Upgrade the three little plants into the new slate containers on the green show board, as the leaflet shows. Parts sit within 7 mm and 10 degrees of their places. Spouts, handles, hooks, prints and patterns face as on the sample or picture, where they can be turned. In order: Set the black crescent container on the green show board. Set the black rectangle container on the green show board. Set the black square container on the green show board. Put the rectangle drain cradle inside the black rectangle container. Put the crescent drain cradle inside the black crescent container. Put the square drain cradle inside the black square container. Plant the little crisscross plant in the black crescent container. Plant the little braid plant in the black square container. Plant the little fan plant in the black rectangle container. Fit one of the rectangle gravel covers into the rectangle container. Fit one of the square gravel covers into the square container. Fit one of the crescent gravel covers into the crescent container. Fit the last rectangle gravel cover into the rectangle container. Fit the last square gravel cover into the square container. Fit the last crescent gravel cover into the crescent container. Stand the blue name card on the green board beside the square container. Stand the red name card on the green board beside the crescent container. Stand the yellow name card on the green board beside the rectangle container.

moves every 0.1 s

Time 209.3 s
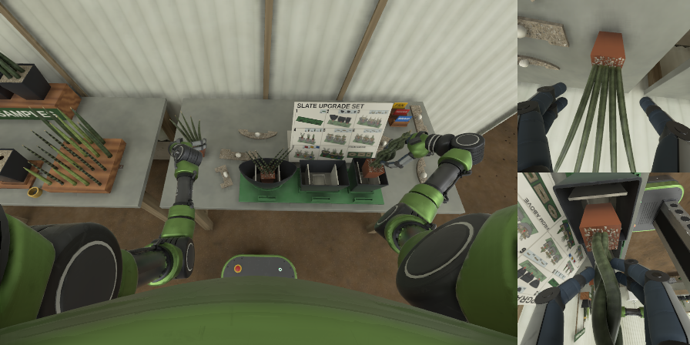C565 R621689354439579500499500400023t500480645i512518646m488522647e591643278 L426713389507569572400504506105t500562646i512440647m488440647e444655263

R498519499500498500500t500508498m500490497 L500508522
R498521499 L500507518
R499522498 L500505514
R499521498 L500503509
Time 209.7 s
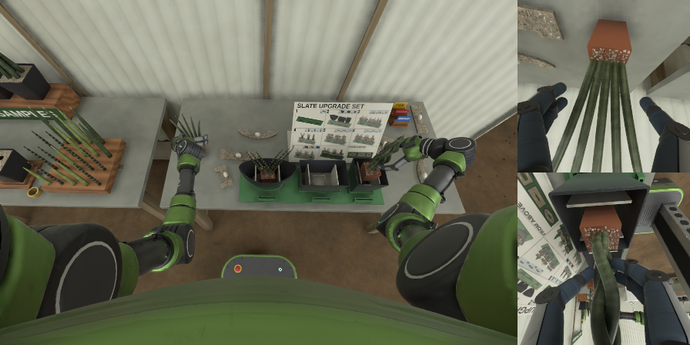C565 R620696354438579499501499400023t500479646i512517646m488521647e592643278 L426716395507569572400504506105t500562646i512440647m488440647e444654270

R499519498 L499502506
R499516499 L499501503
R500513499
R499510499
